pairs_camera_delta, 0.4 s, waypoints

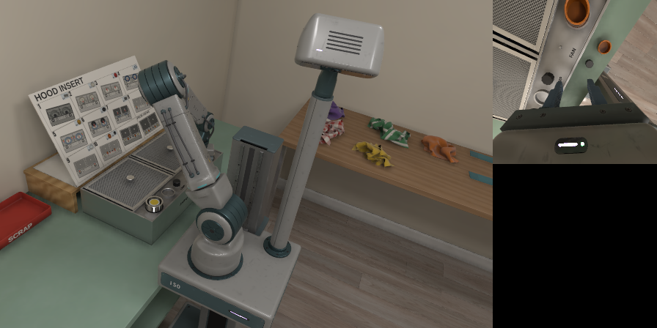R -190 33 1387, -17 82 55, 98 6 20, 48. Base. Camera 1834, 16 -82 -56

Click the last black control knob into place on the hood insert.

position x=+27 y=+13 z=+13 rotation rx=-6.5 ry=+33.3 rz=+22.2
